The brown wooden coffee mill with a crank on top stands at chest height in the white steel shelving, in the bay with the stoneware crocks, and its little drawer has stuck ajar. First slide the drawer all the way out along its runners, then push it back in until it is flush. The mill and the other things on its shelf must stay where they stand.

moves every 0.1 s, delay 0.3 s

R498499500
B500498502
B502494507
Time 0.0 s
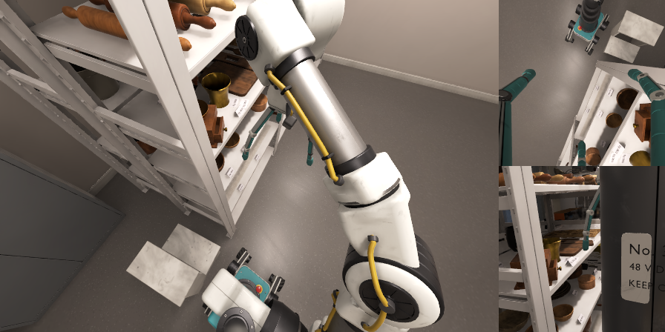C560 R518603327500600500419500558175t500404700i583548700m417548700e546574251

B504489515
B506482523
B508476531
B510471538
B512466545
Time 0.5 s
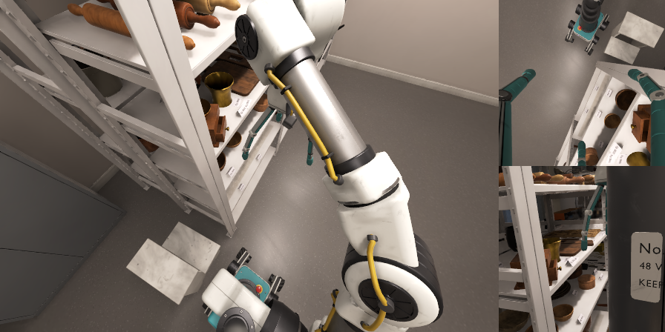C560 R518603327500600500419500558175t500404700i583548700m417548700e546574250

B514461551
B516457557
B517454562
R500500498 B519450568
B520446572
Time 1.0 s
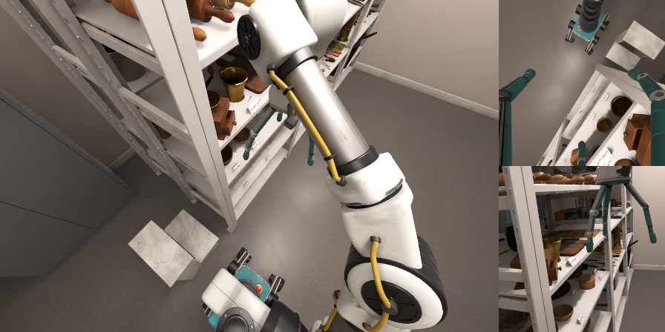C560 R519603327500600500419500558175t500404700i583548700m417548700e546574250

B522443576
B523441579
B524440581
B524438583
B525437584
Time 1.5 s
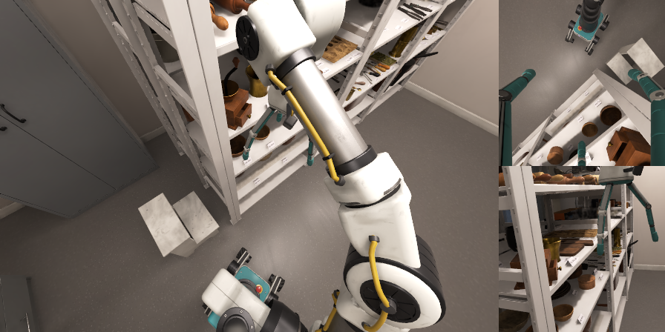C560 R518603327500600500419500558175t500404700i583548700m417548700e545574250

B525437584
B525438584
B524439583
B523440581
B522442578
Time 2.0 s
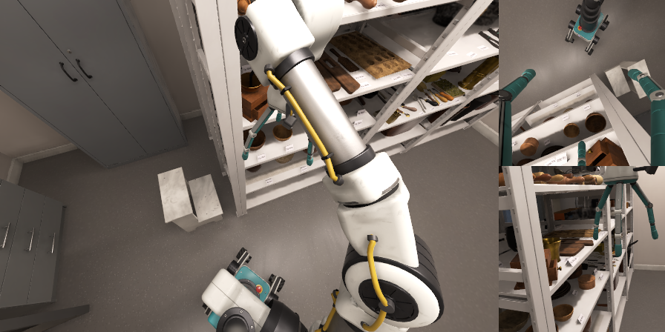C559 R518603327500600500419500558175t500404700i583548700m417548700e546574252

B522444575
B521446571
B519450567
B517454561
B515458556
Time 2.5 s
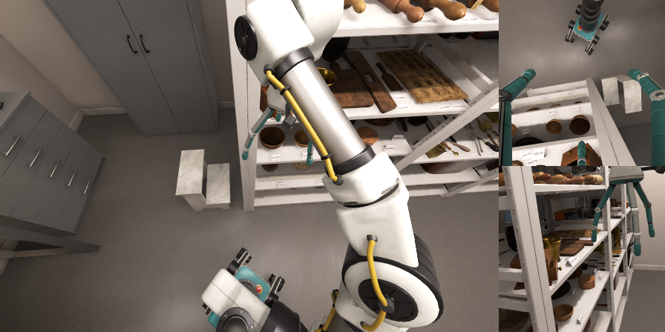C559 R518603327500600500419500558175t500404700i583548700m417548700e543574251

B513462550
B512467543
B510473536
B507478529
B505484522
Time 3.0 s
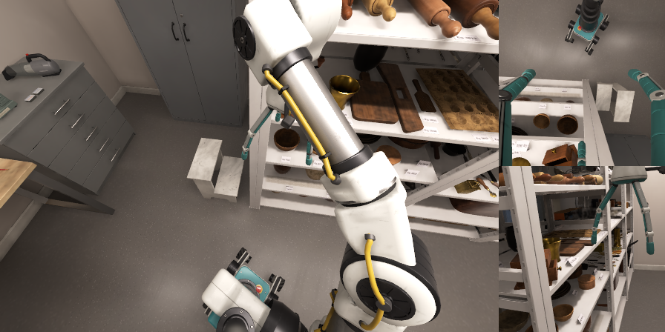C559 R517603327500600500419500558175t500404700i583548700m417548700e543574252

B504489515
hold
hold
hold
hold
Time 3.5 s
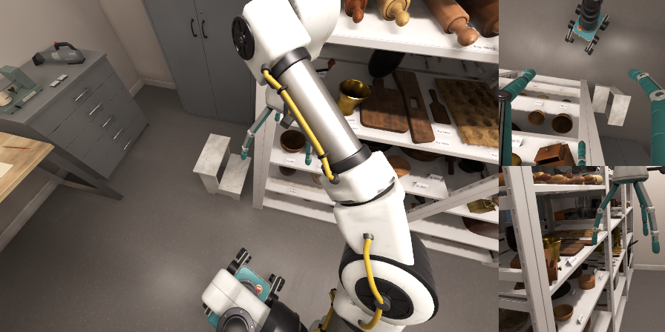C559 R517603328500600500419500558175t500404700i583548700m417548700e543574253

hold
hold
hold
hold
hold
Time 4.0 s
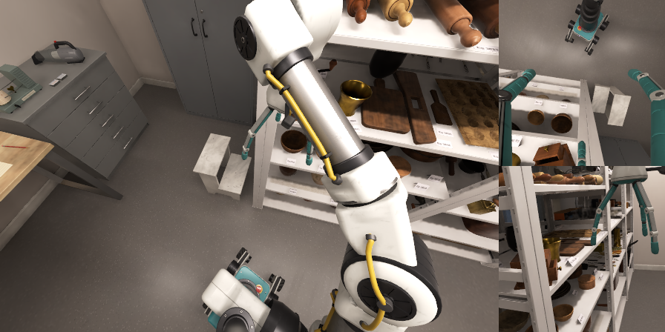C560 R518603327500600500419500558175t500404700i583548700m417548700e545574252

hold
R500501500501498498500t500504500i496498500m504498500
R502503501502496496500t500510500i492495500m508495500e507501501
R505505503504492493500t500512500i490494500m510494500
R507508505506488491500t500511500i490495500m510495500e516500497
R509510506508485489500t500511500i490495500m510495500
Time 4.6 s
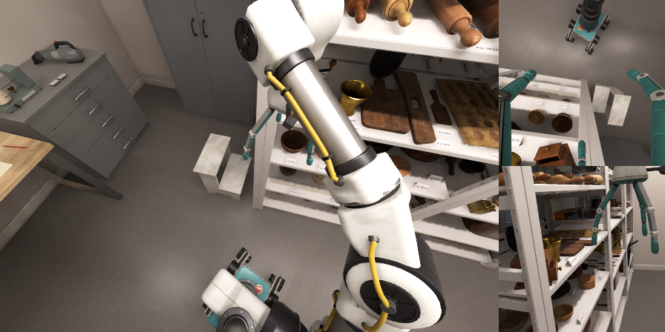C560 R518603327500600500418500558175t500405700i582547700m418547700e546574251

R510511506509484487500t500511500i491495500m509495500
R511511506509484487500t500511500i491494500m509494500
R511512507509483486500t500511500i491494500m509494500
R511512507508483486500t500511500i491494500m509494500
R512512508509483486500t500511500i490495500m510495500e519497485
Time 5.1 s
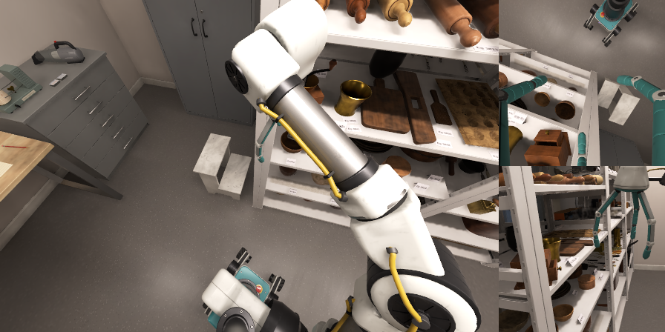C560 R523607330514598512409508541134t500427700i564537700m436537700e552573248

R512512507509483487500t500511500i490495500m510495500e519497484
R512513507509483487500t500511500i490494500m510495500
R512513507508483487500t500511500i490494500m510494500e525503489
R512513508508483486500t500512500i490494500m510494500e532509496
R512513508509483486500t500512500i490494500m510494500e533511497
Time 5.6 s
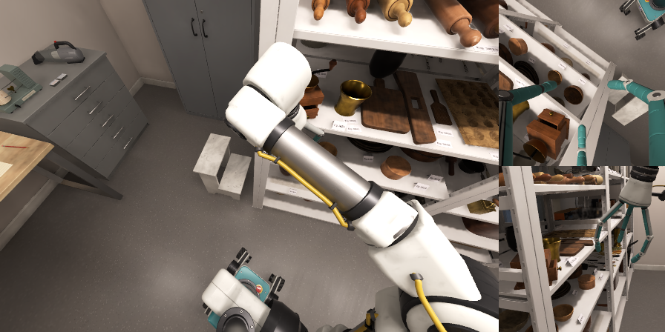C560 R530612335528592528405522522102t500444700i550529700m450529700e560572242

R512513508509483487500t500512500i489494500m510494500
R512513508509483487500t500512500i489494500m511494500
R512513508509484487500t500513500i489494500m511494500
R512513509509484486500t500512500i489494500m511494500
R513513510509483487500t500506500i495497500m509494500
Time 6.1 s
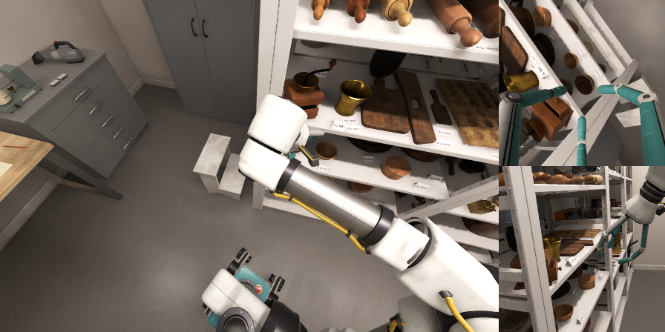C560 R537618340535579550409541499060t500465700i532518700m468519700e572574238

R513513510509483487500t500504500i495497500m505497500
R513513510509483487500t500504499i496497499m503498499e529513489
R513513510508483486500t500510497i488493496m509495496
R512513510508483486500t500499500i499499500m501500500
R512513511509483486500t500496501m498501501
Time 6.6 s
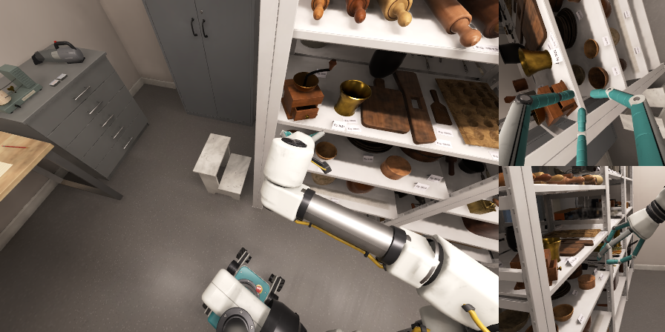C559 R543623346535564569421560485030t500479700i519511700m482511700e584578234

R513513512509483487500i505503502
R513512512509483487500
R512512513509483487500
R511512514509483486500
R511512515509483486500
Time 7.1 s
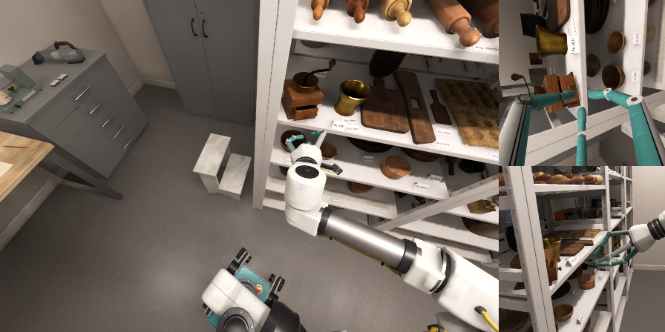C559 R549627352527547584440576476027t500480699i517510699m483510699e596586231

R511511515509483486500
R510510516509483487500
R509510517509483487500
R508509518509483487500
R507508519509483486500
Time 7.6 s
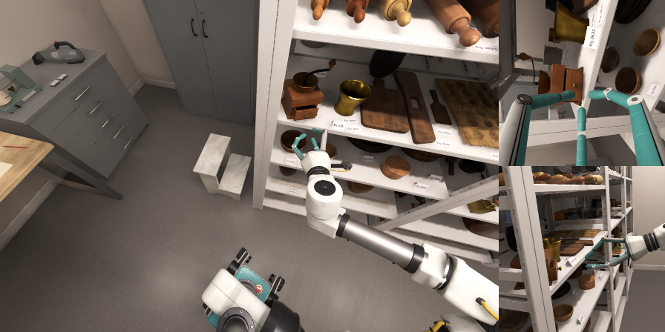C559 R553632359512532594464590474027t500480699i517510699m483510699e610599229

R506507520509483486500
R504505520509484487500
R502504519508485488500
R500502515507488491500
R498501510505491493500
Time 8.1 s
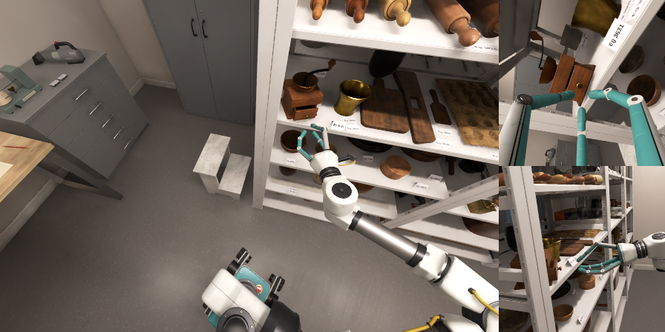C559 R555635367495520598486597480027t500480699i517510699m483510699e620615229

R498500505
R498499502
hold
hold
hold
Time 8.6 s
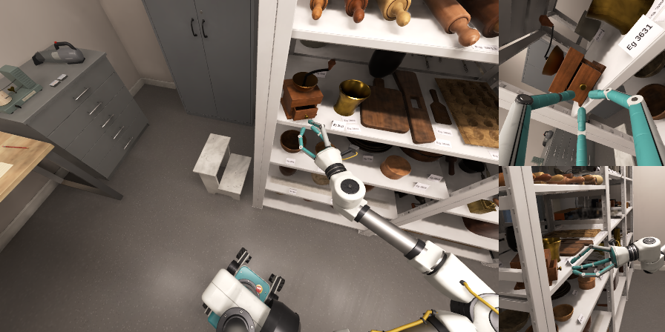C559 R555636373480512597502599488027t500480699i517510699m483510699e623625230

hold
R497498500
hold
R497497499
R497498499
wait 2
R500500504
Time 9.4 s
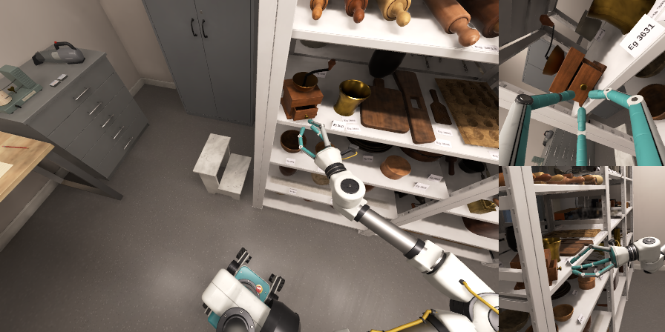C559 R555635373480512597502599488027t500480699i517510699m483510699e623625230

R502502508
R503503514
R502503518
R499501521500501499500
R497500522
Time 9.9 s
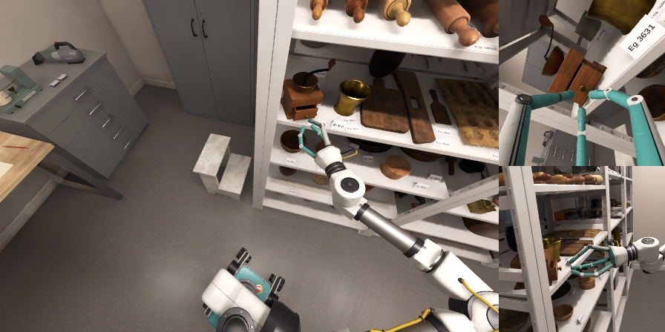C559 R556636375480512597502599488027t500480699i517510699m483510699e623625231

R496499520
R496499517500501500500
R496499513
R497499509
hold
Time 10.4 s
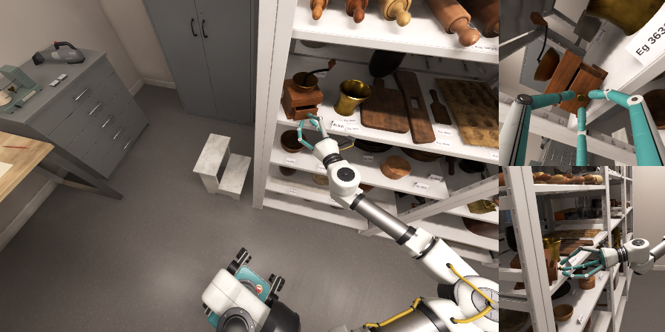C559 R556637383481513597503599488027t500480699i517510699m483510699e621626238

hold
R498499501
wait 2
Rt500504500i496498500m504498500
hold
Rt500504500i496498500m504498500
Rt500504500i496497500m504498500
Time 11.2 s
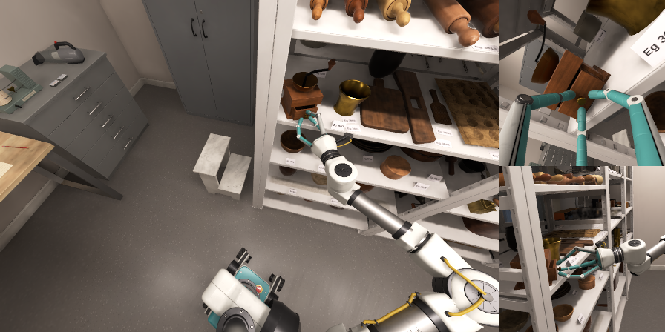C559 R555637386482512598502599488027t500480699i517510699m483510699e619626241

Rt500504500i496497500m504498500
Rt500504500i496497500m504498500
Rt500499500i495498500m504497500
Rt500503499i494497498m505497498
Rt500511496i486492494m513492494
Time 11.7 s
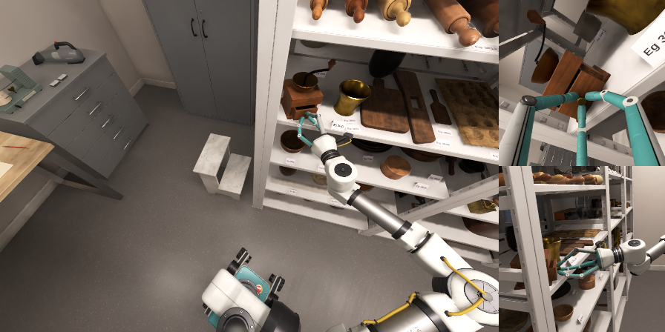C559 R555637386482512598502599488013t500487699i511506700m489507699e619626241

Rt500518493i478488489m521488489
Rt500518493i477487488m523487489
Ri479488489m522486489
Rm521486489
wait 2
R499501495
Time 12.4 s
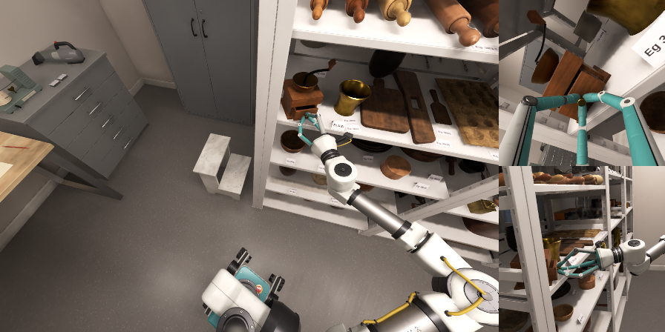C560 R555637386482512598502599488006t500490697i507504699m492506699e619626241

R499502490
R501502483
R502502478
R502502475
R502502474
R502502476
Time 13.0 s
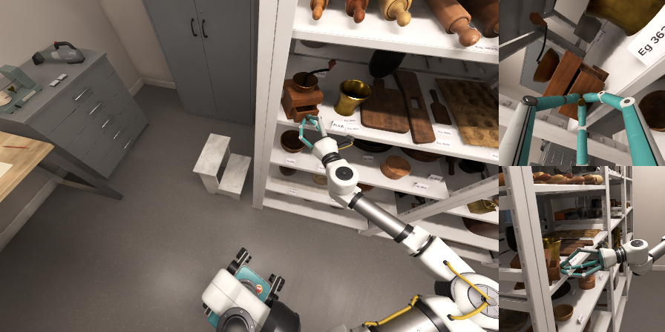C559 R556637383482512598502599488006t500490698i507504699m492505699e620627239

R502502479
R501502484
R500502489
R499502493
Rt500515495m520486489
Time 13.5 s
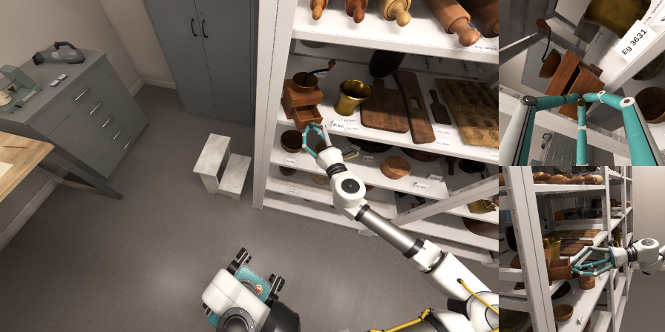C559 R558637374482512598502599489006t500490698i507504699m492505699e624627231

hold
R498501498
hold
hold
R498502503
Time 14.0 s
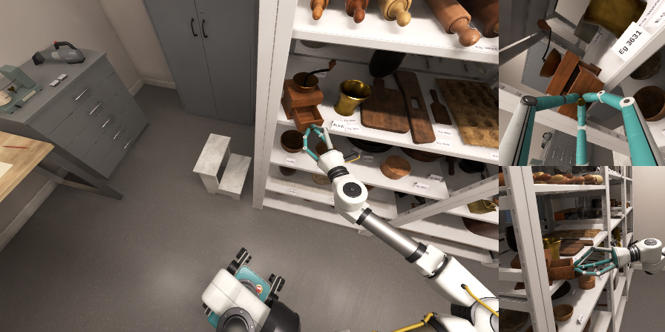C559 R558637371482512598502599489006t500489698i507503699m492504699e625627228

R497503508
R495503517
R494503525
R493503530
R493503531
R493503531
R493503531
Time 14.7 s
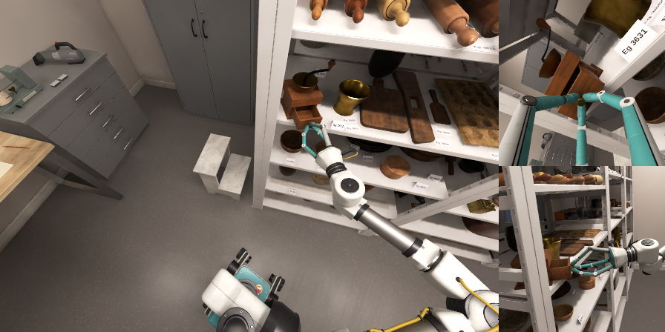C559 R557637376482511598503599489006t500489698i507503699m492504699e623627233

R493503529
R494503525
R495503519
R496503514m520485489
hold
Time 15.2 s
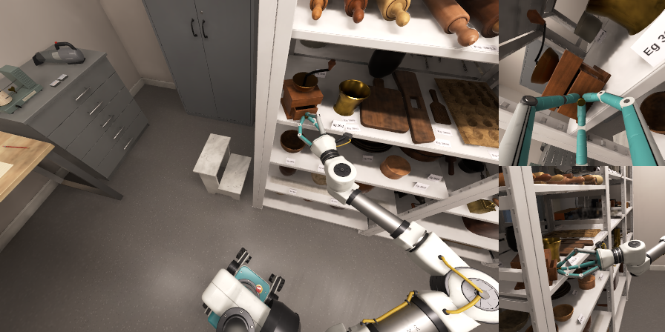C559 R555637388482512598502599489006t500489698i507503699m492504699e619628243

hold
hold
R498502502t500511497i484491493m515489492
R498501501t500504499i495497498m505496498
R498500500t500499500i501500500m499500500
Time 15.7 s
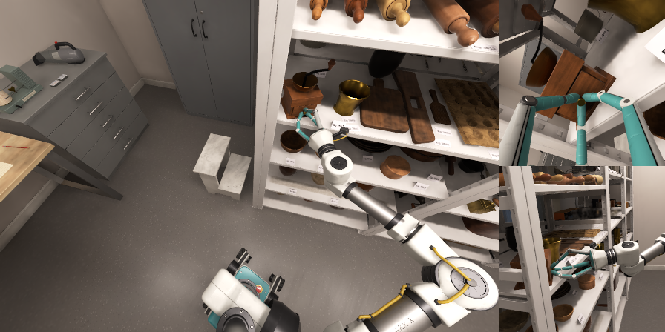C559 R554637393482511598502599489006t500489698i507503699m492504699e617628248

R498499499t500499500i501501500m499501500
Rt500498500i501501500m499501500
R498498499t500498500i501502500m498501500
R498498498t500494501i506504500m494504500
R499498497t500485501i513509500m489507500
R499498495t500483501i511507500
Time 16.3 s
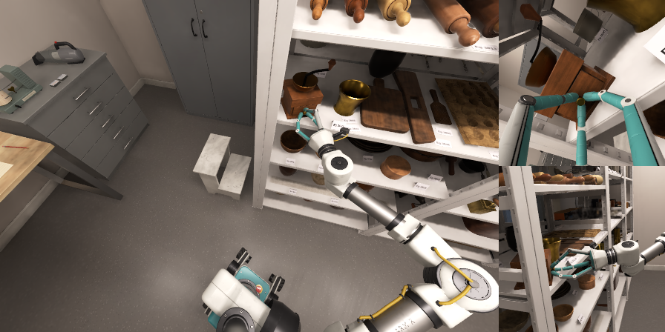C559 R554637393482512598502599488011t500487698i510504699m490505699e617627246

R500498491t500486501
R501498484t500494501m498501500
R503496476t500501501
R504495465t500507500
R506492457e513492461
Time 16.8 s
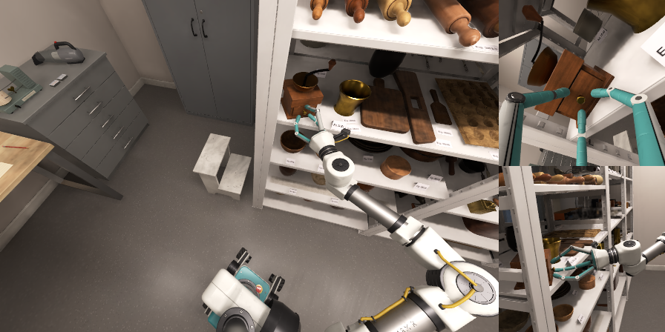C560 R554637390482512598502599488042t500467699i522512699m479512699e617627244

R506491451e513491455
R506491451
R505494460
R504495472
R501497485
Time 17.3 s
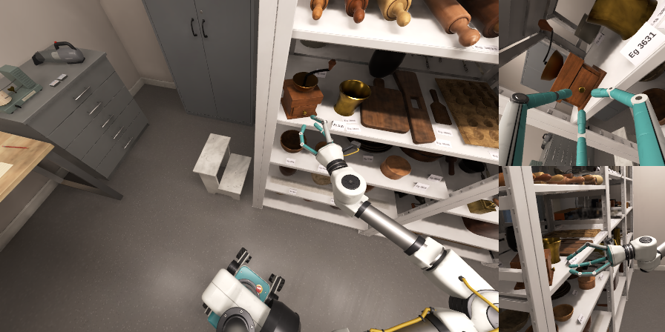C559 R558634374482512598502599488039t500474699i522513699m478512699e622624231

R499498494
hold
hold
hold
hold
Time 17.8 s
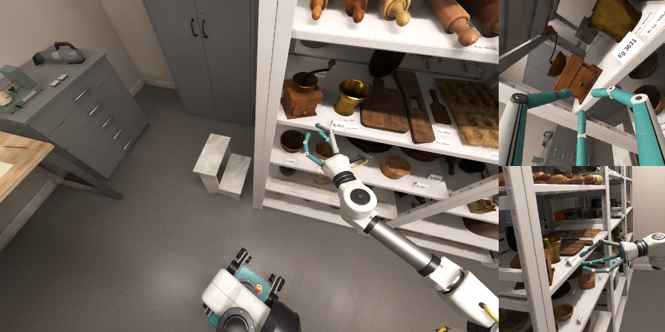C559 R559633364482512598502599488039t500474699i522513699m478512699e625622221

hold
hold
hold
hold
hold
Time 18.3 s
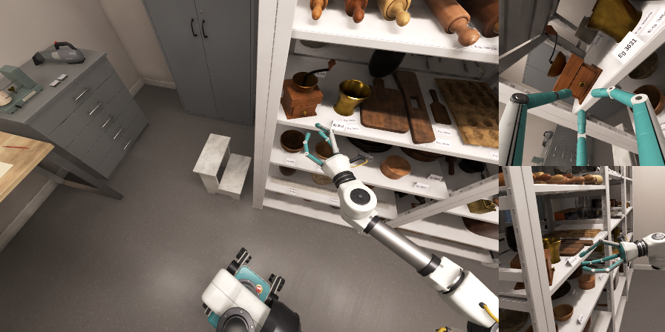C559 R559633364482512598502599488039t500474699i522513699m478512699e625622220

hold
hold
hold
hold
hold
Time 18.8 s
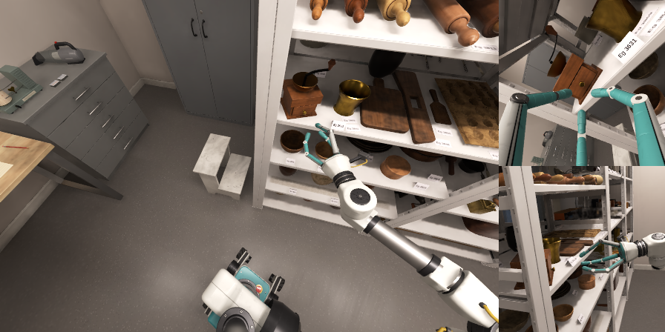C559 R559633364482512598502599488039t500474699i522513699m478512699e625622220

done
